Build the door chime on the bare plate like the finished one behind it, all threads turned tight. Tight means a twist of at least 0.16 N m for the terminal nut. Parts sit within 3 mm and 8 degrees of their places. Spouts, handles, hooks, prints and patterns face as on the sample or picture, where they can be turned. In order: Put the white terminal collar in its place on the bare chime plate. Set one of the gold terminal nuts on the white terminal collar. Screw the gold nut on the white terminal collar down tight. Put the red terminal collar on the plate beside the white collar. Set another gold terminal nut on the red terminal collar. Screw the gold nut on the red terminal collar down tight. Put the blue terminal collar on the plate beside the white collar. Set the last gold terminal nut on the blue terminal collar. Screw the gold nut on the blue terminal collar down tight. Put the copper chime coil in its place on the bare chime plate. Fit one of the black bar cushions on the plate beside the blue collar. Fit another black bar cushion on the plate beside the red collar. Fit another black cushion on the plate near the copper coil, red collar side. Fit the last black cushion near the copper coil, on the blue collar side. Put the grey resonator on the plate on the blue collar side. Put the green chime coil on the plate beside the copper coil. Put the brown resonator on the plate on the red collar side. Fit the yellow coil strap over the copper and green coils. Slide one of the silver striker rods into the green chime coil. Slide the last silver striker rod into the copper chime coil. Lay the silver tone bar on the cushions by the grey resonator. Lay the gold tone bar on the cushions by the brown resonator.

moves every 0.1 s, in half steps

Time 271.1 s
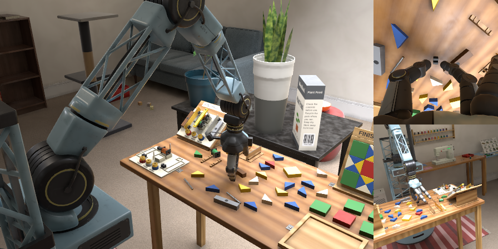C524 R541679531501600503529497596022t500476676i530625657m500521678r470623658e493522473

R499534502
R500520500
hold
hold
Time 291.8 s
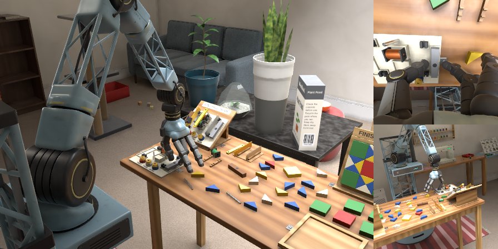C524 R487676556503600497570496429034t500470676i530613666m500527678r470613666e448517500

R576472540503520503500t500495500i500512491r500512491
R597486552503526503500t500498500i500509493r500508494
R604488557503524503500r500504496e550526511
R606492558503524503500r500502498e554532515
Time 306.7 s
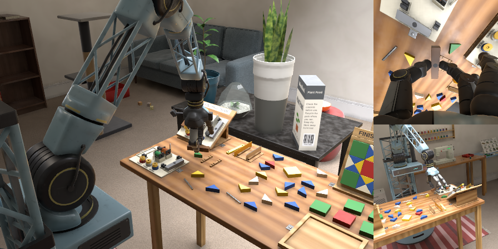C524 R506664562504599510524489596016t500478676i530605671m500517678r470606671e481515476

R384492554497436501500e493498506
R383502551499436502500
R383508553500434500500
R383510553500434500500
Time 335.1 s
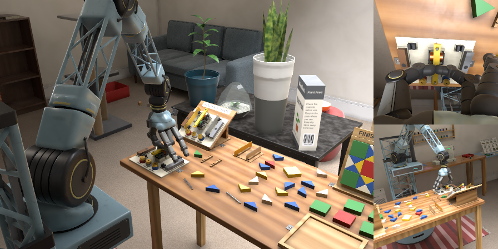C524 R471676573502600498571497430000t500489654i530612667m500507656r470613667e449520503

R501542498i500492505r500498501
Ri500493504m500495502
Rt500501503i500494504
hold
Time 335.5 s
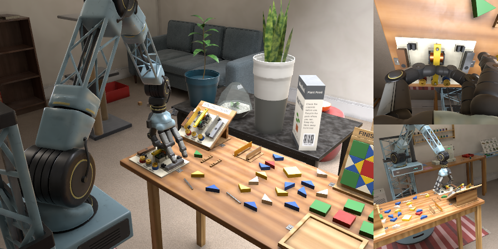C524 R471676573502600499571497430000t500489653i530603672m500507654r470606671e449521504

hold
R501524498i500500499m500497503r500503498
R501508498t500497505i500510494m500503505r500514490
R501498498t500492504i500518488m500509505r500512492
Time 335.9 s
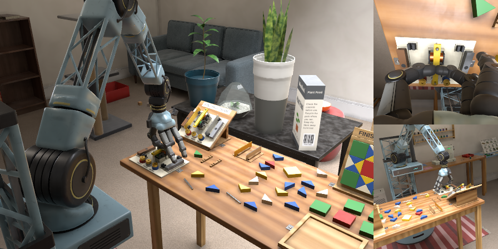C524 R471676573502600498571497430000t500488654i530604672m500507656r470608670e448520503

R502488496t500491504i500519487m500512505r500516487
R509482484t500492503i500513490m500512504r500509492
R517480466500494500500i500508494m500506501r500507493
R529492445500472500500m500501500r500504497
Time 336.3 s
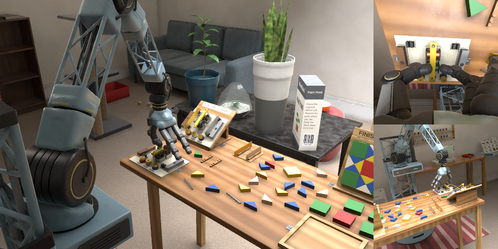C524 R473673570502600498572497431016t500480658i530623658m500519661r470622659e449517500

R540504430500448500500t500499500
R549514412500434500500e556470437
R557516396500432500500
R560518389500432500500
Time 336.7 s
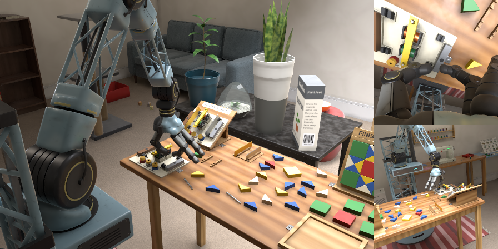C524 R482674553503600499594497466016t500479658i530625657m500519660r470625657e459513490

R560518389498432499500
R558518392498434499500
R557516396498438499500
R551516409500440500500
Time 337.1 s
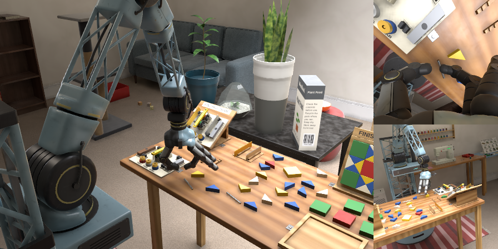C524 R494677532503600500599497511016t500479658i530625657m500519660r470625657e470510478

R543514423500440500500
R532518442500458500500e534492447
R523522458e521496468
R512518477498498499500e505496483
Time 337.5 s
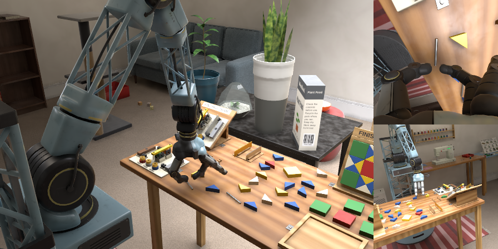C524 R501680519503600502592497540016t500479658i530625657m500519660r470625657e478510469

hold
hold
R500502500500500500500
hold
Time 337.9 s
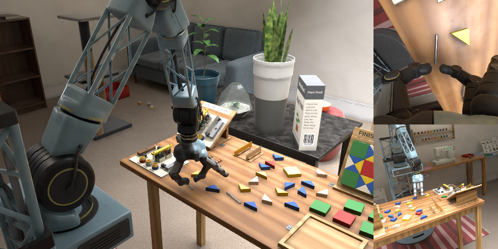C524 R501681518503600501592497540016t500479658i530625657m500519660r470625657e479510469

R500504500
hold
hold
R500504500
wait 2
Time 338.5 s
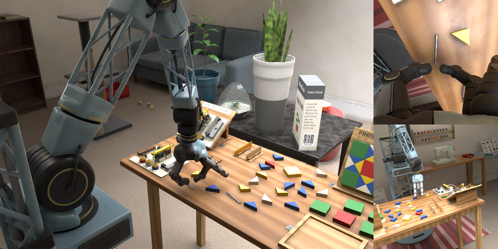C524 R501681518503600501592497540016t500479658i530625657m500519660r470625657e479511470

R500504500
hold
hold
R500518500
R501532498
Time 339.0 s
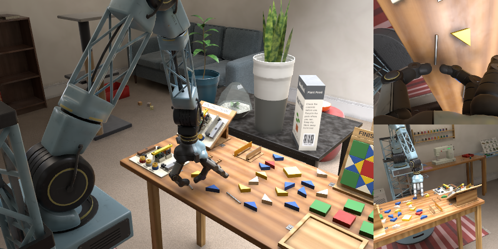C524 R501682518503600501592497540016t500479658i530625657m500519660r470625657e479511470

R501538498
R501532498
R500520500
hold
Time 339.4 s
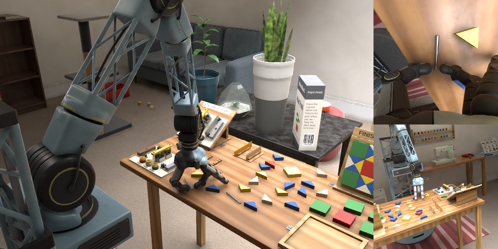C524 R501688518503600501592497540016t500479657i530625657m500518660r470625657e481515475

hold
hold
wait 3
Rt500503500m500496500
Rt500505500m500495500
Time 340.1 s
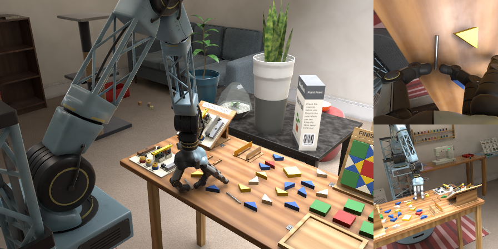C524 R501688518503600501592497540013t500480658i530625657m500517660r470625657e481515475

R500504500m500495500
Rt500504500m500495500
Rt500503501m500495500
Rt500503501m500495500
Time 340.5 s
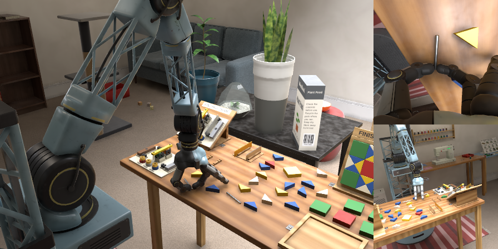C524 R501688518503600501592497540003t500485658i530625657m500511660r470625657e481515475

Rt500504500m500495500
R500504500t500500499m500498498
Rt500501498i500497503m500495496r500497503
Ri500493506r500493506
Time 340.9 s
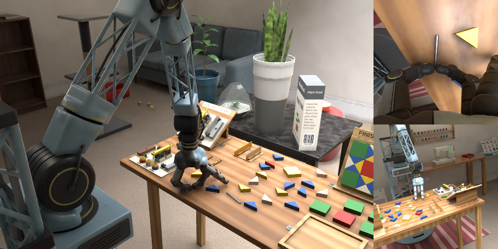C524 R501688518503600501592497540001t500485657i530623658m500509659r470623658e481515475

Rt500503499i500492506m500495498r500492507
Ri500492506r500492506
Ri500492506r500492506
Ri500492505
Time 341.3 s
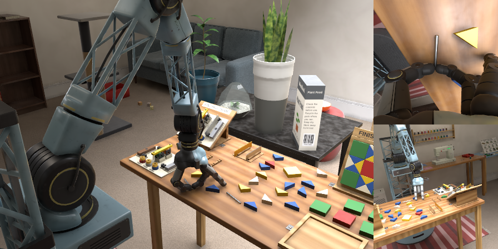C524 R501688518503600501592497540000t500485658i530614666m500509660r470614666e481515475

Ri500492505r500493505
Ri500492505
R498502499i500492505
R498500499
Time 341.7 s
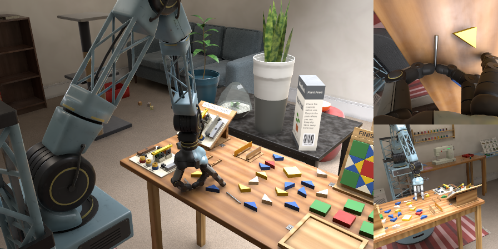C524 R502687518504600502592496540000t500486658i530609669m500509660r470611668e480514475

R496496498i500492505
R497492501
R491480511
R484468526500498500500i500496502r500498501
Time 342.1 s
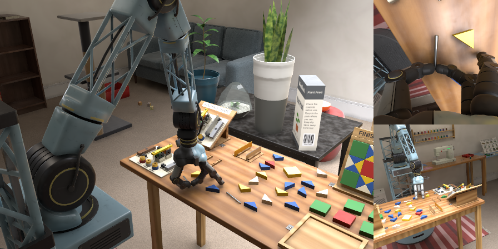C524 R501685518503600501592496540000t500486658i530603673m500509660r470608670e480513473

R472464553501486498500
R462466582502472495500
R456476601502466495500r500498501
R451482605502464495500
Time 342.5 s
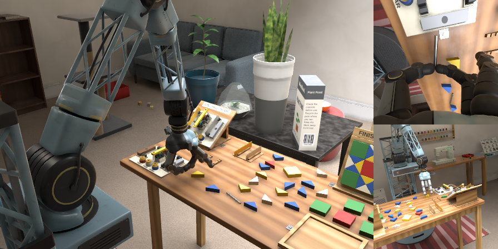C524 R493677535506600504583493556000t500486658i530600674m500509660r470605671e473511476

R455492602504464495500
R460504592505466493500t500503498m500496498r500497501
R472518564504478495500
R485526535r500497501e502510516
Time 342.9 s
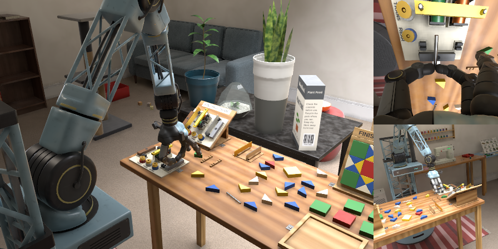C524 R486679551508599507570489571000t500486658i530600674m500509660r470602673e469514484

R497522512e508504501
R499510502502500501500e504496491
Re498490486
hold
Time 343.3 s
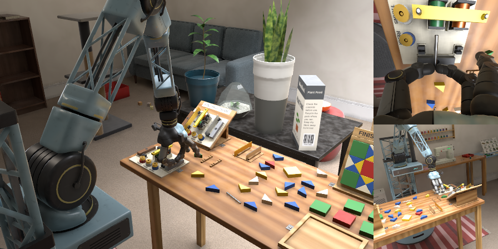C524 R485680552508599507570489571000t500486658i530600674m500509660r470601673e470516486

hold
hold
R500502500
hold
R501500498
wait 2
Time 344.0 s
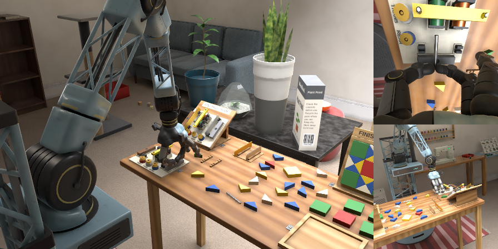C524 R486680552508599508570489570000t500486658i530600674m500509660r470601673e470515486

hold
R495504507501498503500
R492506509
R491506511
R490504509502500501500
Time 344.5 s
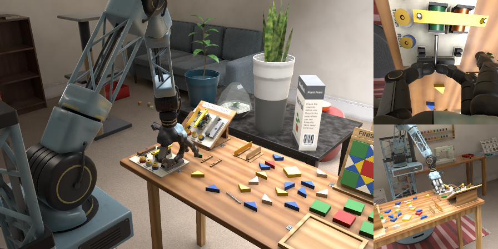C524 R484681553507599508570490571000t500486658i530600674m500509660r470601673e471516487

R490502509
R492502509
R487502514
R480502520
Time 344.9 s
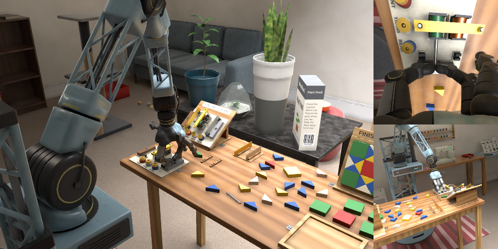C524 R482681555506599509570489571000t500486658i530600674m500509660r470601673e470516488

R477502523
R476502524
R476502524
R473502525
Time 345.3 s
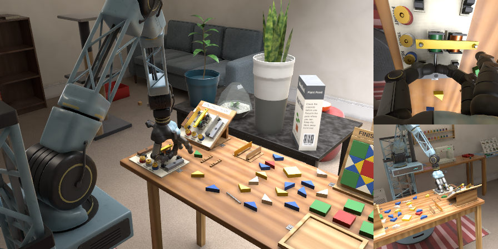C524 R477680560507599509570489571000t500486658i530600674m500509660r470601673e467517491

R477502523
R481502518
R489502510
hold
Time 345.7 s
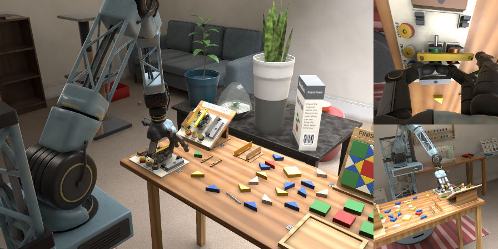C524 R474680564507599509570489571000t500486658i530600674m500509660r470601673e465518493

hold
hold
R500502500t500502499m500497499r500499500
R500500500t500501500m500499500r500499500
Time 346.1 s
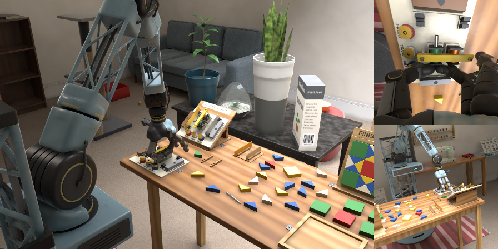C524 R473680564507599509570489571000t500486658i530600674m500509660r470600673e465518493

Rt500499500m500501500r500501500
Rr500501500
Rt500498500m500501500
Rm500502500
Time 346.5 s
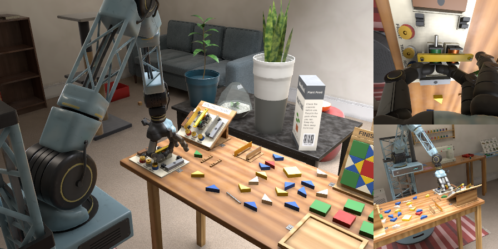C524 R473680564507599509570489571002t500485658i530600674m500510660r470601673e465518493

Rt500495500i500512493m500506500r500511493
Rt500495500i500516490m500507500r500516490
Rt500497500i500516489r500518488
Ri500513490m500503500r500513490
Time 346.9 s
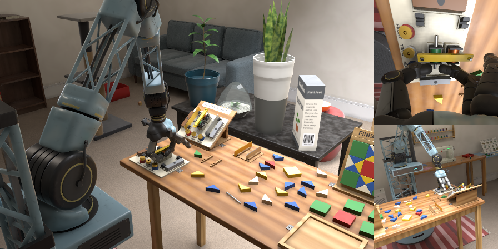C524 R473680564507599509570489571013t500480658i530616664m500517660r470618663e465518493

Ri500509493r500508494
Ri500506495r500505496
Ri500503497
Ri500502498
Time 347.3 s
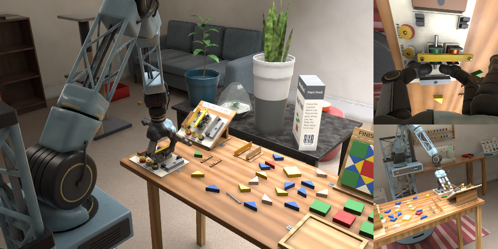C524 R473680564507599509570489571014t500480658i530623658m500517660r470623658e465518493

Rr500502498e481486494
Re466484498
Re461484500
Re463486499
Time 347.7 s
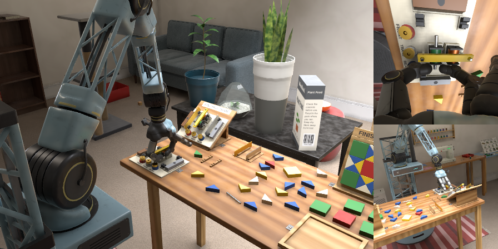C524 R473680564506599509570489571014t500480658i530624657m500517660r470623659e461517495

Re464486497
Re464486497
Re463488499
Re463488499
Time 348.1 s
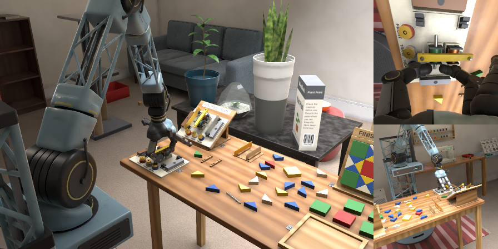C524 R474680564506599509570489571014t500480658i530624657m500517660r470623659e454517497

Re465488500
Re466488498
Re466490498
Rt500499500m500501500e464490497
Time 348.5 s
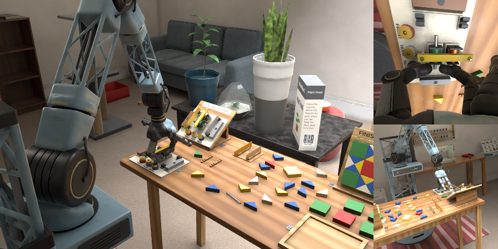C524 R473680564506599509570489571014t500480658i530624657m500517660r470623659e448516499

R506488492
R516470483500498500500
R530468472500480500500
R538482464500458500500
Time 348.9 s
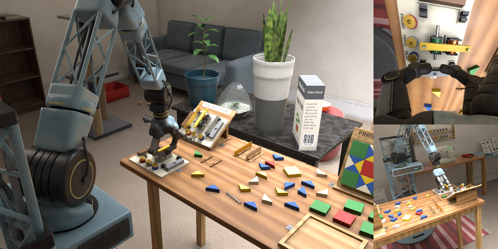C524 R476675561506599509566489574015t500479658i530624657m500518660r470623659e448513495

R542496459498442499500
R543500458500438500500
R543500458500438500500e559484445
R546504455500442500500e555486445
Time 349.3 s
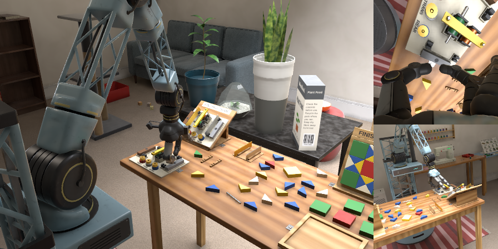C524 R486675552502599511526489596016t500479658i530624657m500518660r470623659e461511486

R547504453500444500500
R548504451500444500500
R550502452500442500500
R548502451500442500500
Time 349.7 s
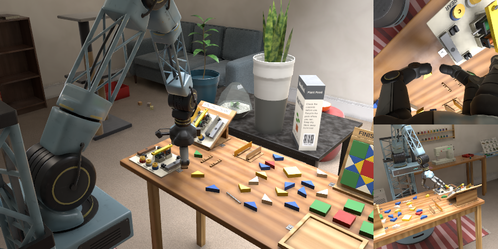C524 R494675543498599511491489599016t500479658i530624657m500518660r470623659e474511477

R550502450500442500500
R551504448498440499500
R554504447498436499500
R556504446500432500500
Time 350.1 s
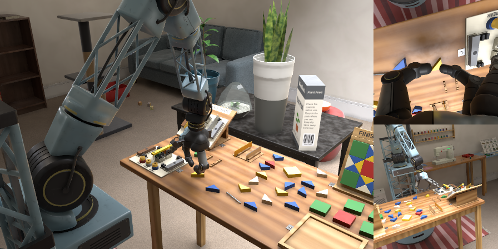C524 R505675532494599508445490583016t500479658i530624657m500518660r470623659e486513465

R561504442500430500500
R562506438500426500500
R562506438500424500500
R562508440500428500500e528506447
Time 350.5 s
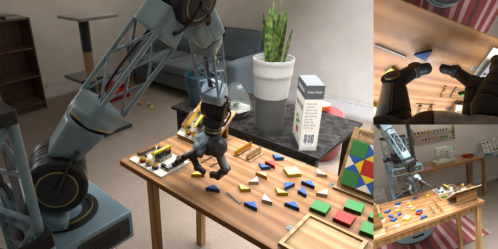C524 R517676519490599505411489545016t500479658i530624657m500518660r470623659e499517451

R557508444500434500500e507496468
R547506453501440498500e495492482
R531506470498462499500e492490488
R512504488498486499500
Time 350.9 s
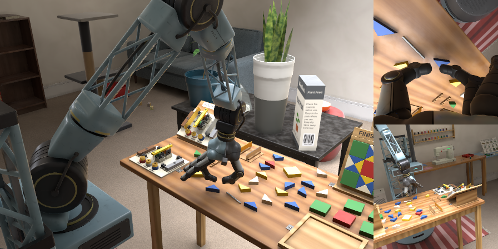C524 R526676511489599501401489513016t500479658i530624657m500518660r470623659e502518447

hold
hold
hold
hold
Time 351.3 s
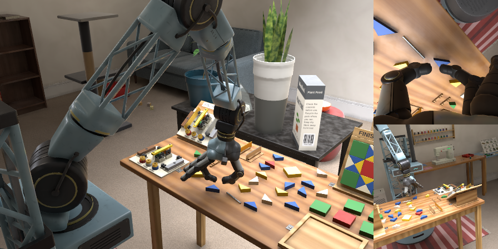C524 R526676511489599501401489513016t500479658i530624657m500518660r470623659e501518448

hold
Re483486499
Re478484506
Re474482510
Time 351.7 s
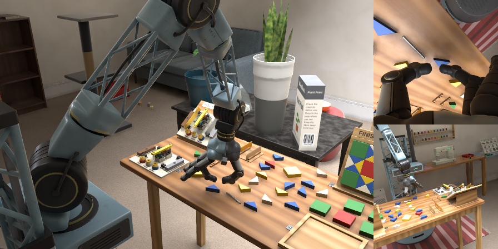C524 R526676511489599501401489513016t500479658i530624657m500518660r470623659e500518449

Re473482512
R504502495500496500500e477482507
R512500488500488500500e484484497
R524502476500476500500e495490482
